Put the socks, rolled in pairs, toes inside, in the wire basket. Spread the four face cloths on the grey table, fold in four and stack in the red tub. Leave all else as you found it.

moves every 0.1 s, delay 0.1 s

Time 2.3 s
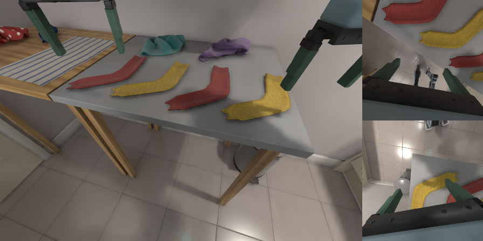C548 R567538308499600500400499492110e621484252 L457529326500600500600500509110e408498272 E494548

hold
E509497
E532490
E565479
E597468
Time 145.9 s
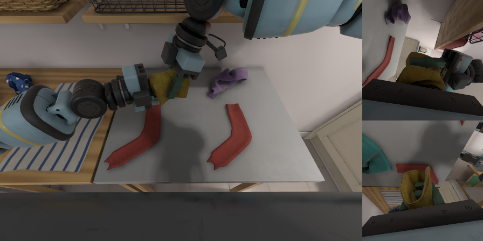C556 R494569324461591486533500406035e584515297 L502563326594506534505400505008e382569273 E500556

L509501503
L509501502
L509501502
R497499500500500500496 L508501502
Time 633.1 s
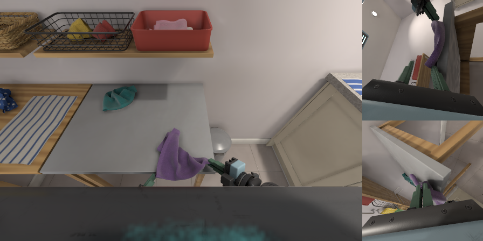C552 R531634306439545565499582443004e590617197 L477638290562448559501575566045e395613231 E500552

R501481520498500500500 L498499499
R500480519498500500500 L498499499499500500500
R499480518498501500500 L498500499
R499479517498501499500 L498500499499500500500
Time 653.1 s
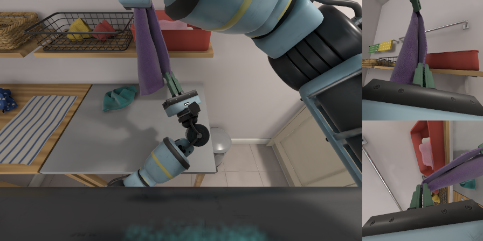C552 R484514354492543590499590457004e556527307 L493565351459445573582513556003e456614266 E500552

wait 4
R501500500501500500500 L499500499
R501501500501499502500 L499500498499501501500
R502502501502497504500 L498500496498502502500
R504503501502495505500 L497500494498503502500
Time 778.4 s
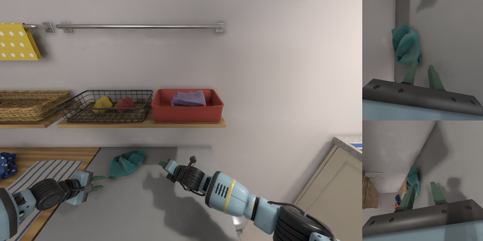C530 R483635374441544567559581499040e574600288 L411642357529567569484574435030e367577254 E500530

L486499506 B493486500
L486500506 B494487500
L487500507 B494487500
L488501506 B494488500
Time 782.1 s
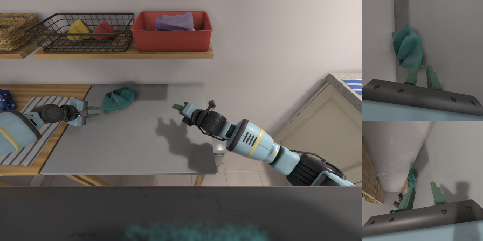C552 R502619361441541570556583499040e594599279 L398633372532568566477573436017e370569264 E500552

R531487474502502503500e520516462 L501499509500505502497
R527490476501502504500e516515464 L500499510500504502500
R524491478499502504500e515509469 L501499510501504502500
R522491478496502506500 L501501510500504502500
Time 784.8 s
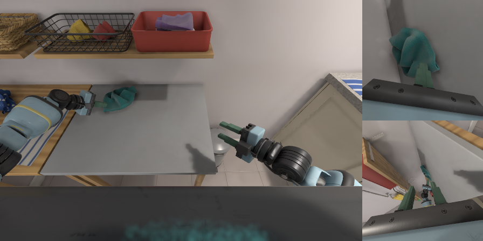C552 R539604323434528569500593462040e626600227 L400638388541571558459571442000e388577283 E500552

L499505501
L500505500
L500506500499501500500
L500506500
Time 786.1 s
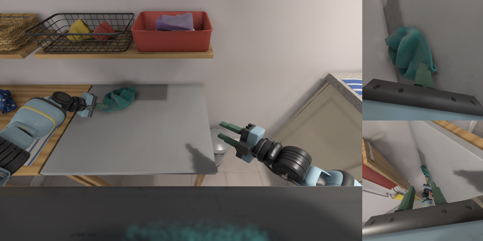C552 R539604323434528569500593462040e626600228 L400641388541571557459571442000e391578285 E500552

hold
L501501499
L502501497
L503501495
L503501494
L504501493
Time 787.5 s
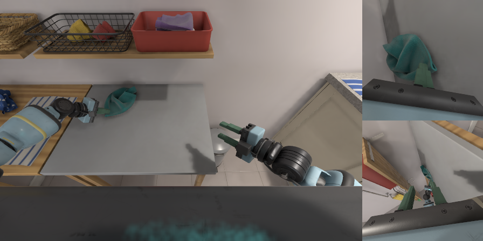C552 R539604323434528569500593462040e626600227 L405641378541571558459571442000e380578274 E500552

L510501485
L510501484
L510501484
L510501483
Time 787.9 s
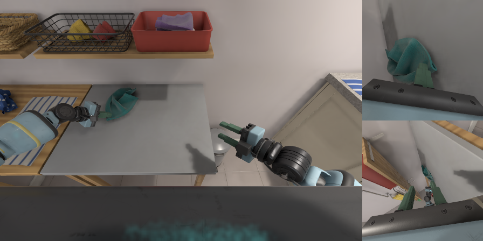C552 R539604323434528569500593462040e626600227 L409641372541571558459571443000e376577268 E500552

L511501482
L511501482
L511502482
L511502482
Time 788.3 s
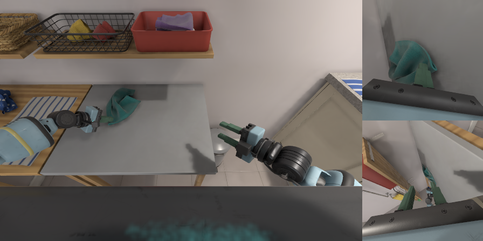C552 R539604323434528569500593462040e626600227 L414641364541571558459571443000e372575263 E500552

L512501481
L512501480
L512501481
L512501481
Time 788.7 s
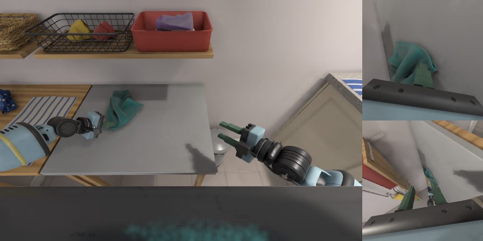C552 R539604323434528569500593462040e626600227 L419641356541571558459571443000e369573259 E500552

L512501480
L511501481
L512501481
L512501481
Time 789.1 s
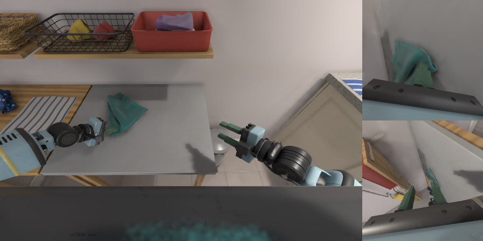C552 R539604323434528569500593462040e626600227 L424641348541571558459571443000e366572255 E500552

L512501481
L511501482
L511501482
L510502482
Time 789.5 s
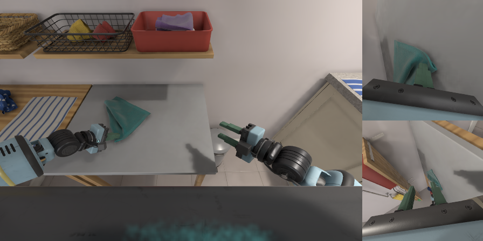C552 R539604323434528569500593462040e626600227 L429641340542571557459571443000e365572250 E500552

L510502483
L511501484
L510501484
L509501484500499501500
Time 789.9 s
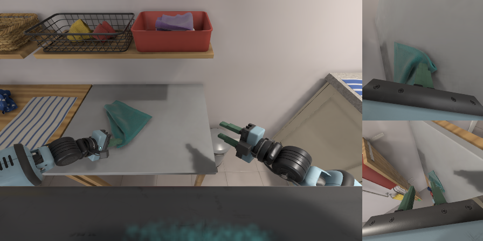C552 R539604323434528569500593462040e626600227 L434641332542571557459571443000e364573247 E500552

L509501485
L509501486
L508501487
L507501487
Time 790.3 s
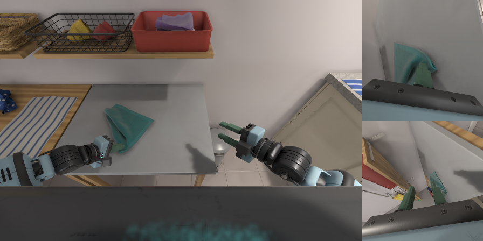C552 R539604323434528569500593462040e626600228 L438641325541571558459571442000e364574244 E500552

L507501488
L507501489
L506501490
L505501492
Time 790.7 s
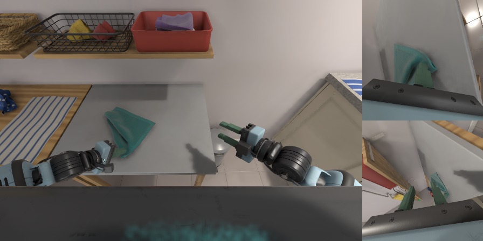C552 R539604323434528569500593462040e626600227 L441641320541571558459571442000e364575241 E500552

L504501493
L504501494
L503501495
L502501496
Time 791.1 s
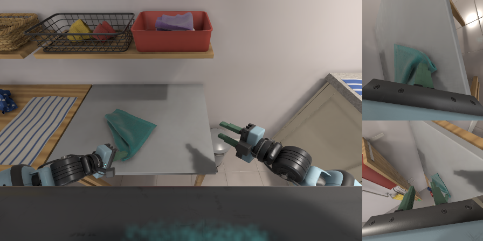C552 R539604323434528569500593462040e626600227 L443641317541571558459571442000e364575240 E500552

L501501497
L501501498
hold
hold
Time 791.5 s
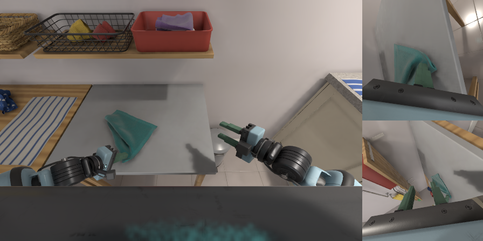C552 R539604323434528569500593462040e626600227 L444641315541571558459571442000e364576239 E500552

R497500501500499499496
R493501503500498498493
R487503505500496497500
R482503507500495496496
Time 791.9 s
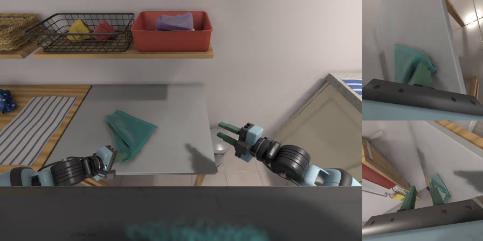C552 R537604324433529568502593462033e625600229 L444641315541571558459571442000e364576240 E500552

R477504509500494494500
R473505510500492493497e488504532
R470506511500491493500e486502537
R468507512500490492496
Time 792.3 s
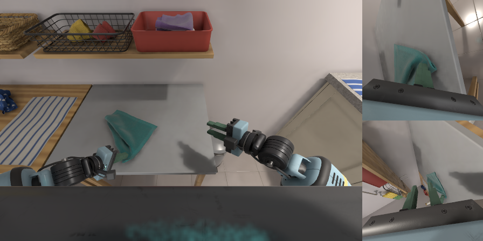C552 R527606327429535561513592463026e621603241 L444641315541571558459571442000e364576240 E500552

R465508513500490491500
R464508514500490491497
R464509514500489491500
R465509514500489491496e474494538
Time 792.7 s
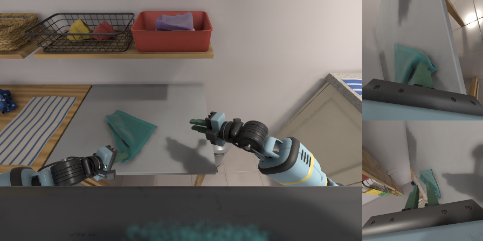C552 R512610333426544550531589467019e611605258 L444641315541571558459571442000e364576239 E500552

R465509514500490491500e472493536
R468509513500491492497e472493531
R470509512500492493500
R473509511500493494500
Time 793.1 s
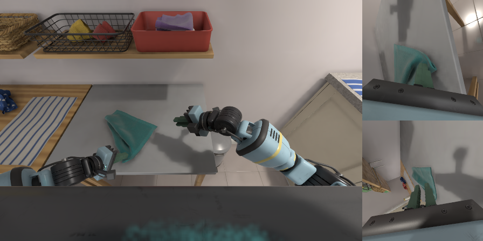C552 R497614340425554538547584473012e598602274 L444642315541571558459571442000e364576240 E500552

R474511511499493494500
R475513511499493495497
R474515511499493496500
R474517511499494496500
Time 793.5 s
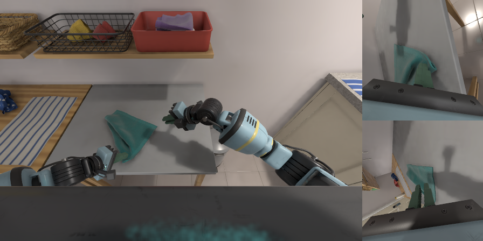C552 R485619345427561529557579478009e586599283 L444641315541571558459571442000e364576240 E500552

R474519511499494495500
R475520511498494496500
R477520511499494496500
R478520510499494496491
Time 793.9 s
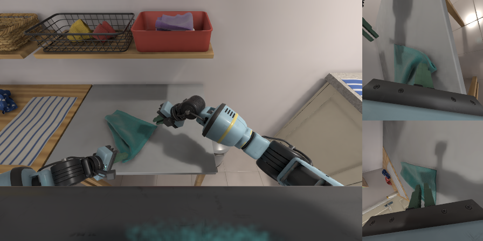C552 R474627350428566521564575482009e572596289 L444641315541571558459571442000e364576240 E500552

R481517509499495497500
R485514507500496497500
R490511505500498498500
R493507503500499499500
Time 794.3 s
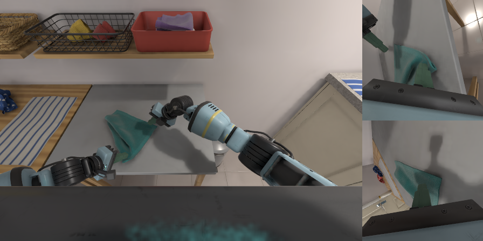C552 R465635354430570514569571487000e559592292 L444641315541571558459571442000e364576239 E500552

R497503502
hold
hold
hold
hold
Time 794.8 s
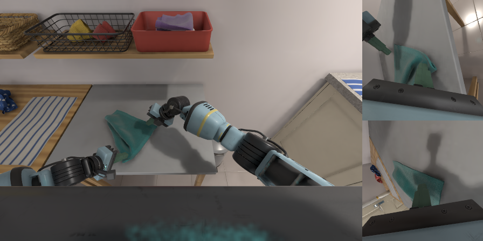C552 R464636355430571513569571487000e555591293 L444641315541571558459571442000e364576240 E500552

R500501500
R500502500
R500503500
R500504501
R499504501
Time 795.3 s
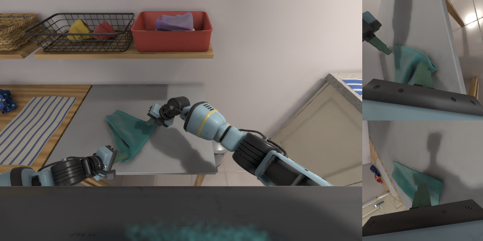C552 R464637355430571513569571487000e555591292 L444641315541571558459571442000e364576240 E500552

R499505500
R500505500
R500506500
R499506500499500500500
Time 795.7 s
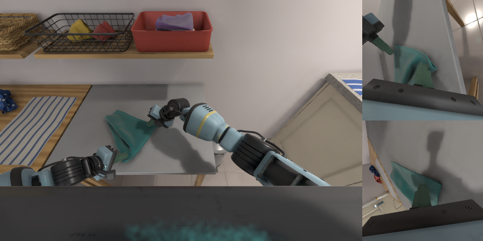C552 R464639355430571513569571487000e554592292 L444641315541571558459571442000e364576240 E500552

R499506500
R500505501
R501506501
R500506500
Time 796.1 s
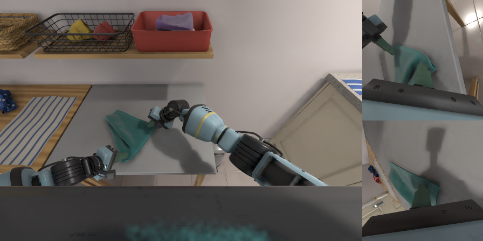C552 R463642355430571513569571487000e553592292 L444641315541571558459571442000e364576240 E500552

R500500500 L500500500
hold
hold
hold
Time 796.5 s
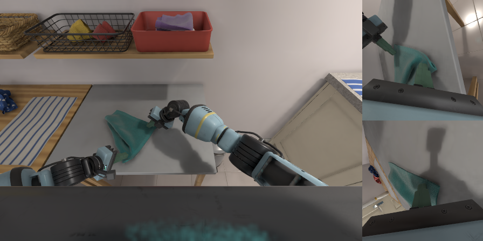C552 R463642355430571513569571487000e552592292 L444641315541571558459571442000e364576239 E500552

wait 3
R502501500
R503501500 L501501501
R505501499 L503501500
R506501499501501499500 L503501500
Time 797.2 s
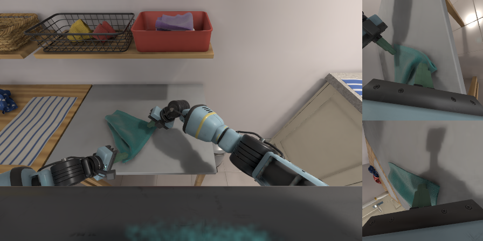C552 R464642355430571513569571487000e553592292 L444641315541571558459571442000e364576240 E500552

R507501499501502500500 L504501500500501499500
R508502499500502500500 L505501500
R510501499500502500500 L506501500
R512501498500503500500 L506501500500501500500
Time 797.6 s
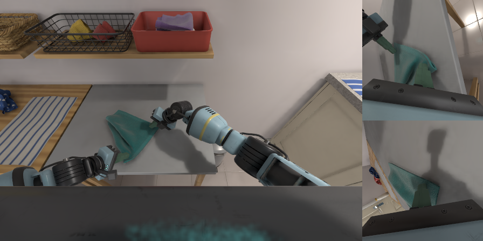C552 R467642355431571515569571486000e557594291 L445641315541570558459571443000e364577240 E500552

R514501497500503500500 L506501500
R515501496500503500500 L507501499
R516501496500503500500 L508501499500501500500
R517501496500504500500 L509501499
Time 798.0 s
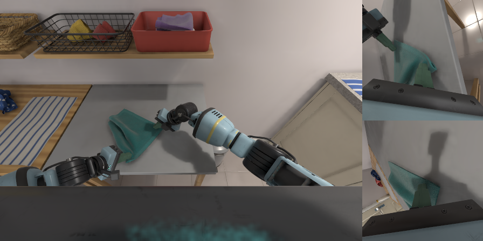C552 R473642353431570518568571483000e565596289 L448641315542570557458571443000e366579241 E500552

R517501496500504500500 L509501499500501500500
R518501495499504500500 L509501499500501500500
R519501495499504500500 L510501500500501500500
R519501495500504501500 L510501500500502499500
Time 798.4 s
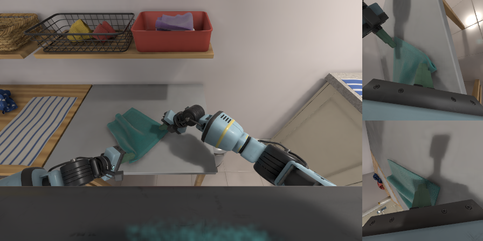C552 R480642351432570522567571479000e573599287 L452642315543570557457571444000e367581242 E500552

R519501494500504501500 L510501499
R519501494500504500500 L510501499500501500500
R518501494500504500500 L510501499500501500500
R517501494500504500500 L509501499500501500500
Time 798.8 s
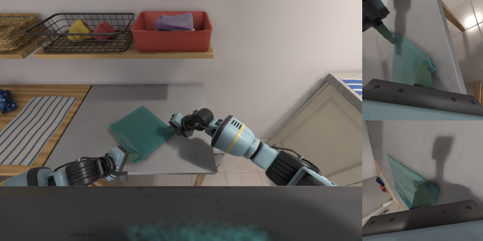C552 R488642349433570526565572475000e582601282 L456642314544570557457572445000e369584243 E500552

R516501494500504500500 L509501499500502500500
R516501494500504500500 L509501499
R516501493500504500500 L508501499500501500500
R516501492500504500500 L508501499500501500500
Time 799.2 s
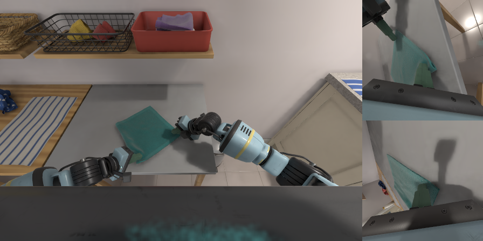C552 R495642346435569531563572471000e589603278 L460642314546569556456572447000e371587244 E500552

R516501491500505500500 L509501498500502500500
R517501490500505500500 L510501498
R517501489500505500500 L510501498499501499500
R517501488500505500500e517501486 L510501498500502499500
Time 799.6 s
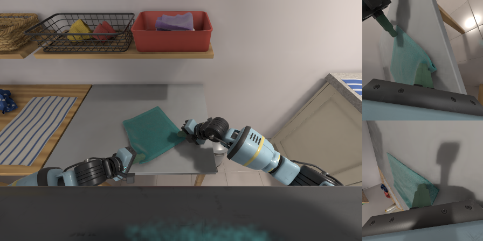C552 R502642342437569535561572467000e596605272 L463641313547569555455572448000e372589245 E500552

R517501488500505500500 L510501497500502500500
R517501487499505500500 L510501497500502500500
R517501487499505500500 L510501498
R517501487500505500500 L510501498500501500500
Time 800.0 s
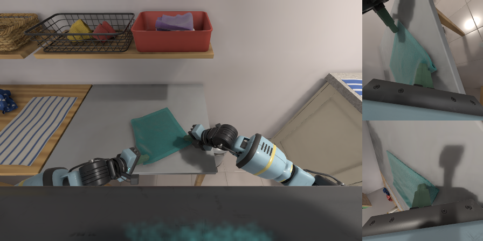C552 R510642336439569540558573462000e603606265 L467642312549569554454573449000e374591246 E500552

R516501488500504500500 L510501497500502500500
R514501489500504500500 L509501498
R513501489500504500500 L507501498500501500500
R512501490500504500500 L506501498500501500500
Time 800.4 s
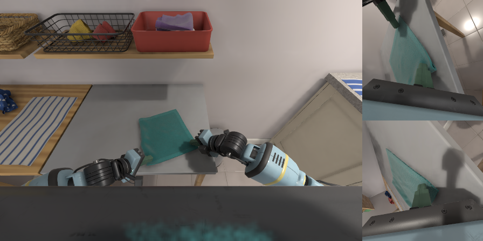C552 R516642330442569544555573459000e608607258 L471642312550568553453573451000e376593247 E500552

R510501492500503500500 L506501498
R507501494500502500500 L505501499499501500500
R506501496500502500500 L504501499
R504501497 L502501499500501500500
